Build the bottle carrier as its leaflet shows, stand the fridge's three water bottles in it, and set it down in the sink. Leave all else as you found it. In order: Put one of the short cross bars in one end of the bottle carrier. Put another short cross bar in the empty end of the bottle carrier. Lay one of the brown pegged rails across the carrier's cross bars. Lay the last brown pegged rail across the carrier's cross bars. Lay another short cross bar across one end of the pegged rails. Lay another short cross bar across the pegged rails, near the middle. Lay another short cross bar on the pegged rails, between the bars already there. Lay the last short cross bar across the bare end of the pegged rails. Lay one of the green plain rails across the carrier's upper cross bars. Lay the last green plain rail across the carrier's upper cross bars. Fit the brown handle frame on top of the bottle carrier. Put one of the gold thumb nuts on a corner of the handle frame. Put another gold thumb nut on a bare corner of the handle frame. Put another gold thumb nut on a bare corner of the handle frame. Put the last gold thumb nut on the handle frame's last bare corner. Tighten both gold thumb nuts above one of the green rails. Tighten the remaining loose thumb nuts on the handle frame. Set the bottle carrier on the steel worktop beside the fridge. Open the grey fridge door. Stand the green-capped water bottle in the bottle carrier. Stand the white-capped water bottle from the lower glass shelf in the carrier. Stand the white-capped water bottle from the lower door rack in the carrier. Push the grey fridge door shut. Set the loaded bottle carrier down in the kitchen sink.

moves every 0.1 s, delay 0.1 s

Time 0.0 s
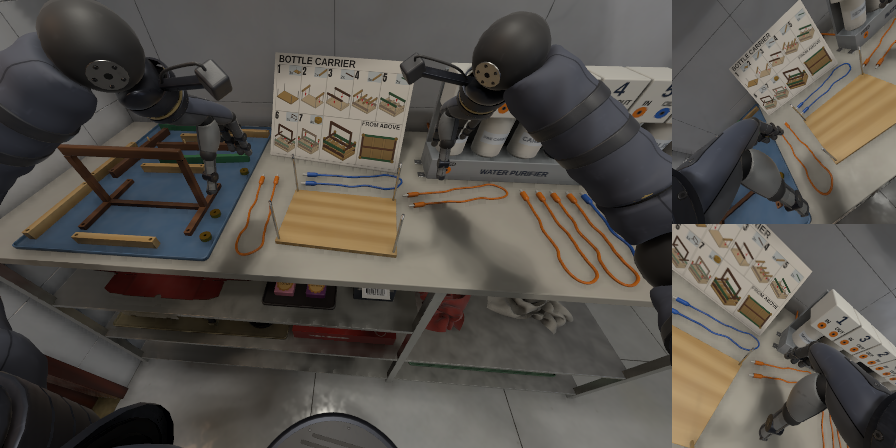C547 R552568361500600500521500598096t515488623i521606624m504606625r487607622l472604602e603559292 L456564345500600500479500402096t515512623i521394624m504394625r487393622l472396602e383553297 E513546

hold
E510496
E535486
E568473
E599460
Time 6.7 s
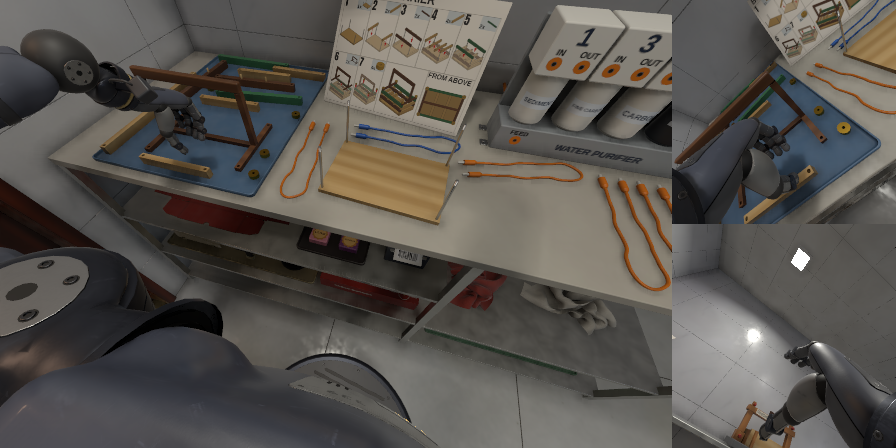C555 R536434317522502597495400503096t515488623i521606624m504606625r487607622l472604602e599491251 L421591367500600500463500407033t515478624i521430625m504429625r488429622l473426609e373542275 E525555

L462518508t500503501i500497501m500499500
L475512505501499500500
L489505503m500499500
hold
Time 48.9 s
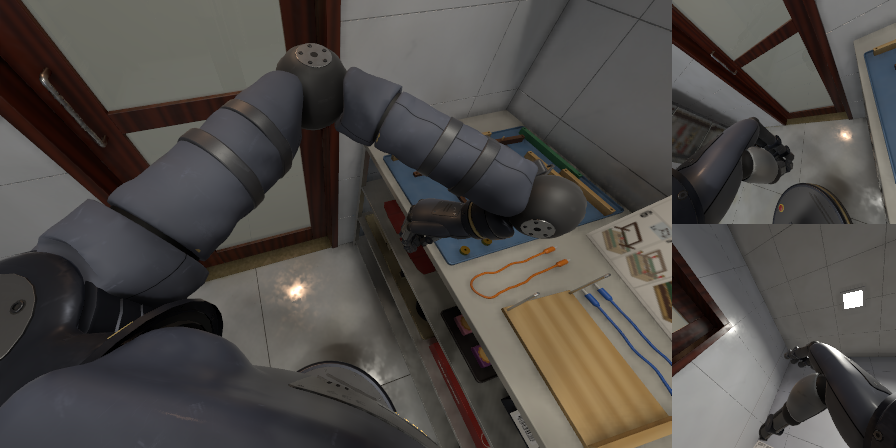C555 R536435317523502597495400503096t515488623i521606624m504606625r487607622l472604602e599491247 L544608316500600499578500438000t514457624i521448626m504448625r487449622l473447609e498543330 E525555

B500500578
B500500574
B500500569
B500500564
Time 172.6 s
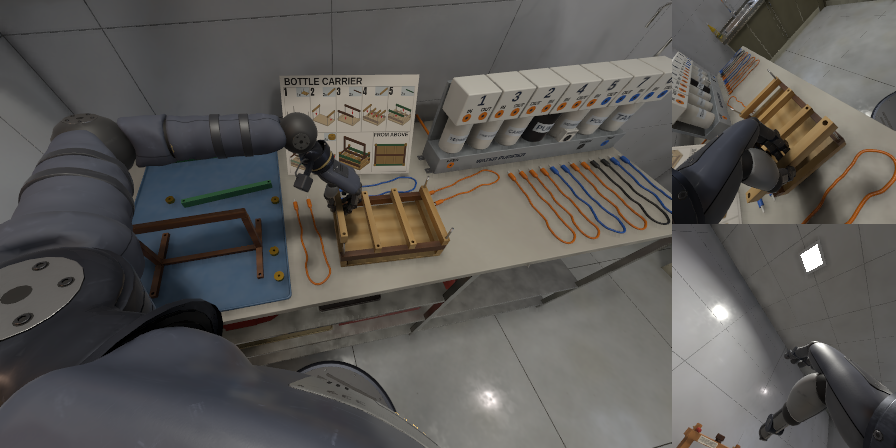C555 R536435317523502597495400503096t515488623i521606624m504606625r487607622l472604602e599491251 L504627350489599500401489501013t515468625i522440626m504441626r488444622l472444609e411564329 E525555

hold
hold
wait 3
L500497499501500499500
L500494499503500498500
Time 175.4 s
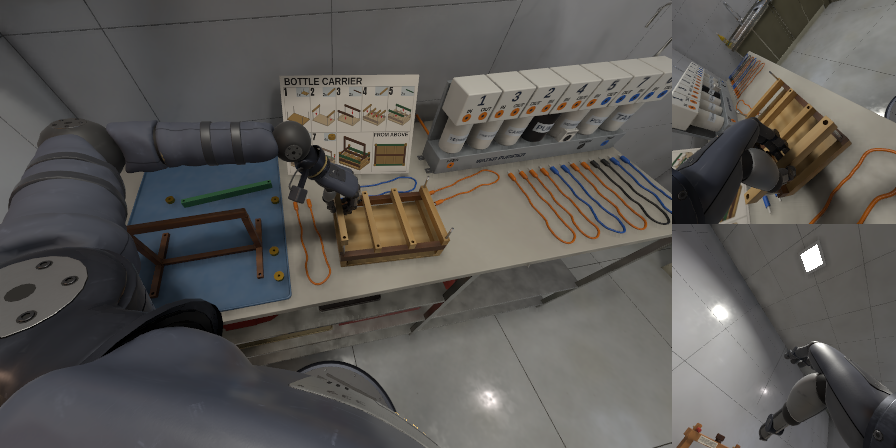C555 R536435317523502597495400503096t515488623i521606624m504606625r487607622l472604602e599491251 L504628349494599508400494500012t515468625i521440625m504442626r488444622l472444609e408565327 E525555

L500530500
L500527500
L500519500
L500512500
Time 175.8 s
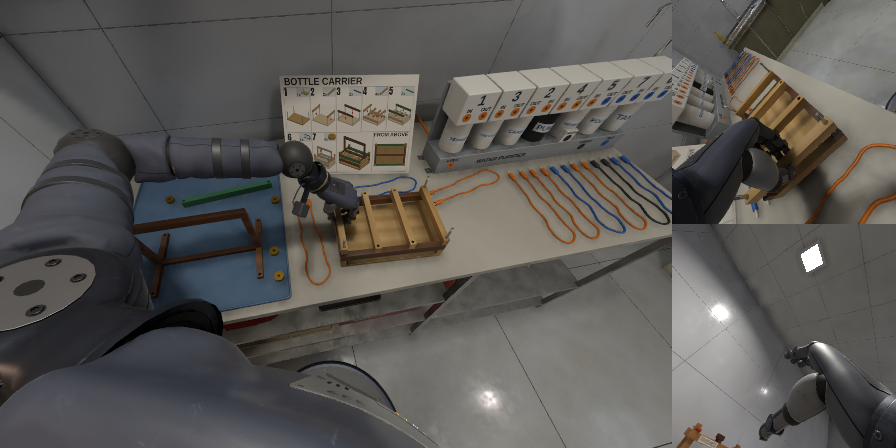C555 R536435317523502597495400503096t515488623i521606624m504606625r487607622l472604602e599491251 L504639349494599508400494501012t515468625i521440625m504442626r488444622l472444609e409569327 E525555

L500508499
L500504499
L500502500
hold
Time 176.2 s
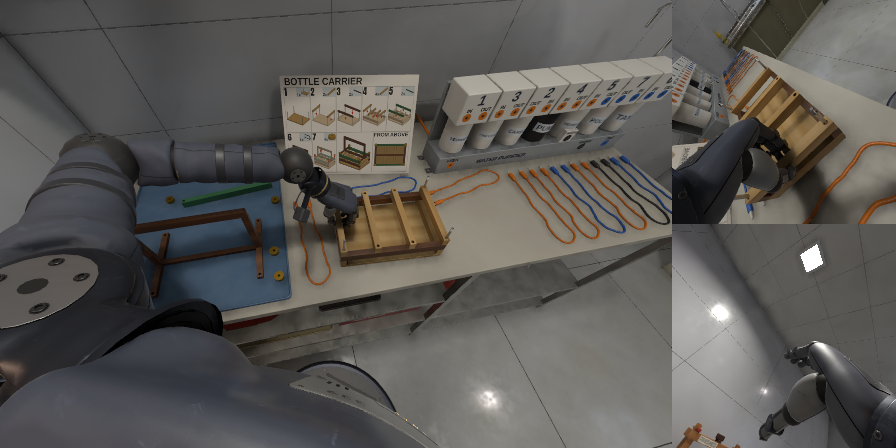C555 R536435317523502597495400503096t515488623i521606624m504606625r487607622l472604602e599491251 L504642349494599508400494500012t515468625i521440625m504442626r488444622l472444609e410571327 E525555

hold
Lt500494499i500502500m500501500
Lt500498500i500501500r500501500
Lt500501500i500499500m500499500r500499500l500499500
Lt500502500i500498500m500498500r500498500l500497500
Lt500503500i500496500m500496500r500496500l500496500
Lt500504500i500496500m500495500r500495500l500495500
Lt500507500i500492500m500490500r500491500l500490500
Lt500505499i500494500r500491500
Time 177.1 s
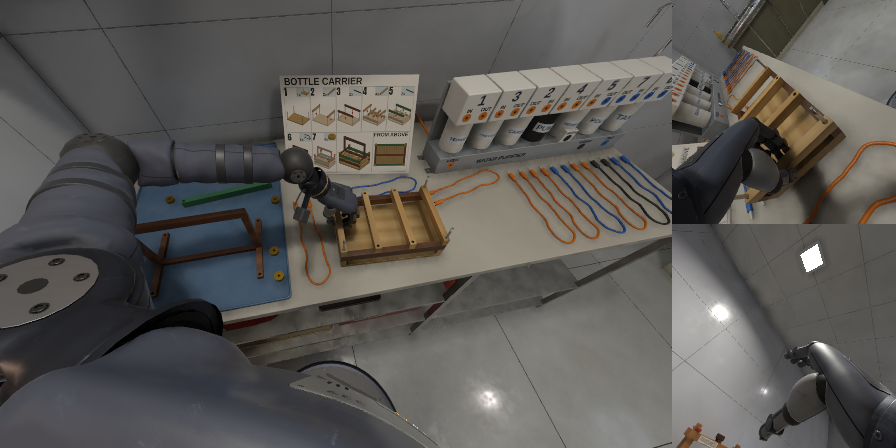C555 R536435317523502597495400503096t515488623i521606624m504606625r487607622l472604602e599491251 L504642349494599508400494500020t515472625i521436625m504438626r488440622l472440609e410571327 E525555

Lr500491500l500491500
Lr500495500l500494500
Lm500500499
hold
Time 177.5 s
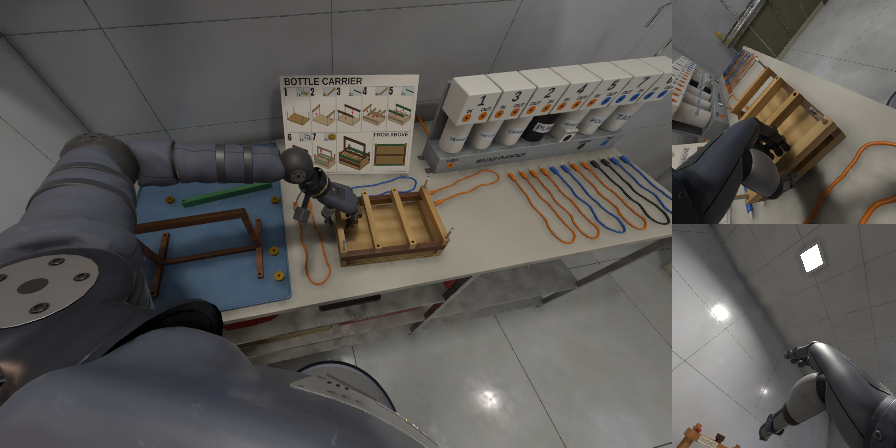C555 R536435317523502597495400503096t515488623i521606624m504606625r487607622l472604602e599491251 L504642349494599508400494500032t515477624i521430625m504430626r488430622l472429609e410571327 E525555

L500498500
L500491500
L498482501500499500500e495489500
L488471505500493499500
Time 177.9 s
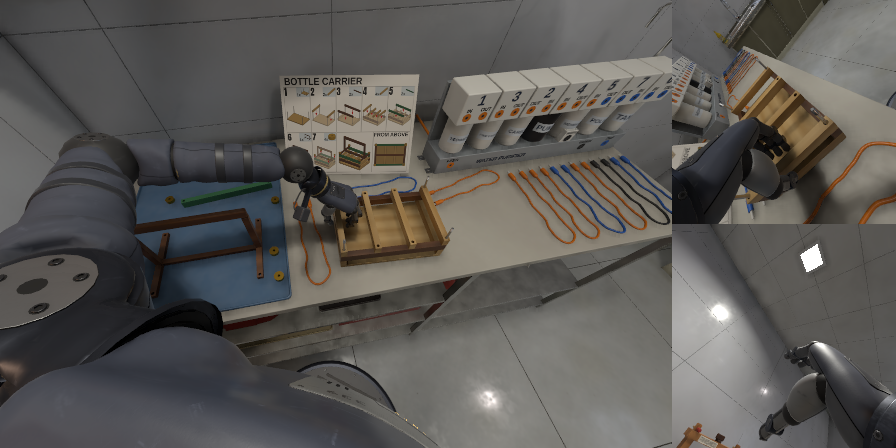C555 R536435317523502597495400503096t515488623i521606624m504606625r487607622l472604602e599491251 L504641349494599508400494500032t515477624i521430625m504430625r488429622l473427609e410570327 E525555

L476466510500486499500
L461479517500478498500
L451498522499472498500
L446509524499469498500
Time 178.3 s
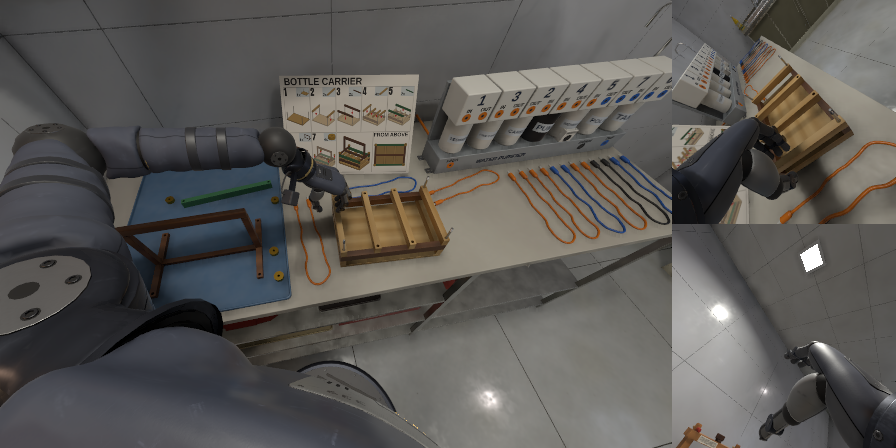C555 R536435317523502597495400503096t515488623i521606624m504606625r487607622l472604602e599491251 L495629354494600508402496481032t515477624i521430625m504430625r488429622l473427609e400564322 E525555

L446511525500469498500
L447511525500469498500
L447511524500469498500
L447511524500468498500
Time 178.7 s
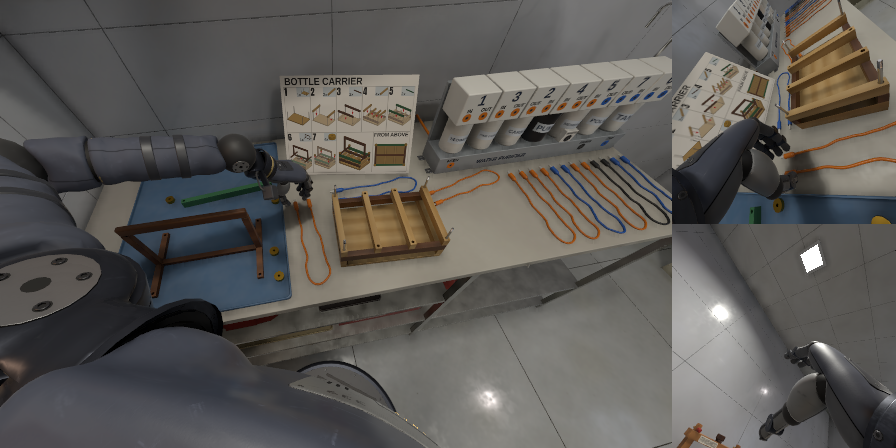C555 R536435317522502597495400503096t515488623i521606624m504606625r487607622l472604602e599491251 L472634364495600504420498440032t515477624i521430625m504430625r488429622l473427609e389560310 E525555

L446512524500468499500
L446511524500469498500
L446511525500469498500
L447511525500469498500
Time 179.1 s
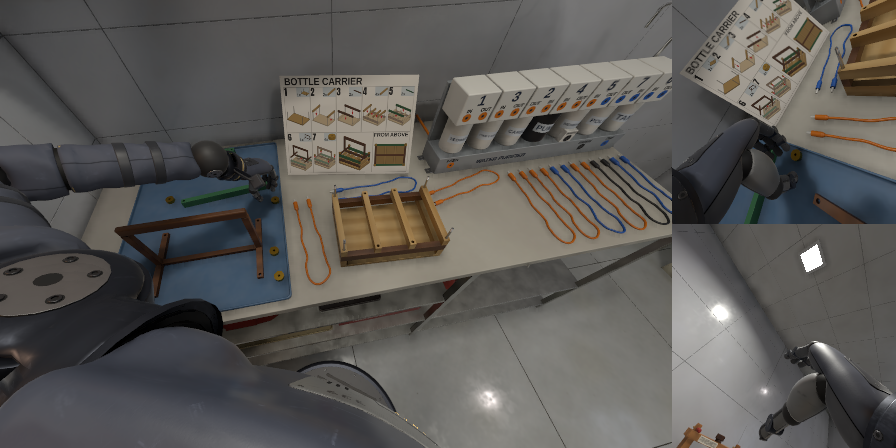C555 R536435317522502597495400503096t515488623i521606624m504606625r487607622l472604602e599491251 L449638374497600502455500411032t515477624i521430625m504430625r488429622l473427609e384557304 E525555

L447511524500469498500
L448511523500469499500
L451510522500471499500
L464508517500478499500
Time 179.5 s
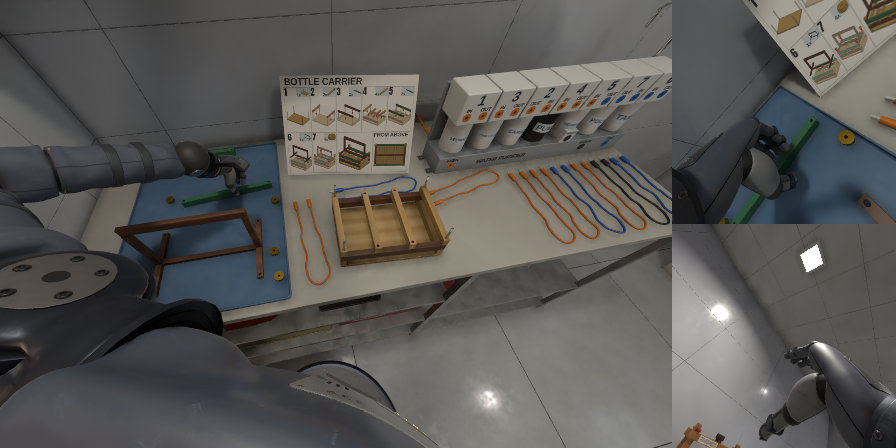C555 R536435317523502597495400503096t515488623i521606624m504606625r487607622l472604602e599491251 L426643384499600500499500400032t515477624i521430625m504430625r488429622l473427609e383558303 E525555

L477504511500486499500
L489502505500493500500
hold
hold
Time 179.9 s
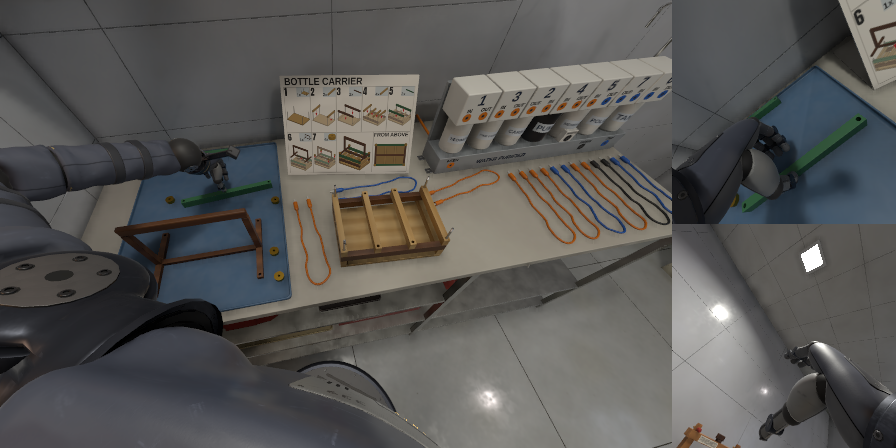C555 R536435317523502597495400503096t515488623i521606624m504606625r487607622l472604602e599491251 L415646389501600500523500403032t515477624i521430625m504430625r488429622l473427609e384559304 E525555

hold
hold
hold
hold
L501506500
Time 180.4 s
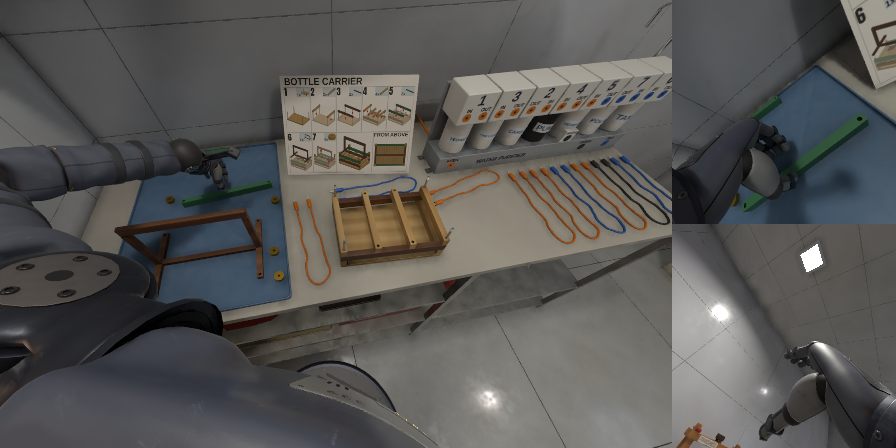C555 R536435317523502597495400503096t515488623i521606624m504606625r487607622l472604602e599491251 L415646389500600500523500403032t515477624i521430625m504430625r488429622l473427609e384559304 E525555

L502512500e504503506
L501517499e505504507
L500518500
L500518499
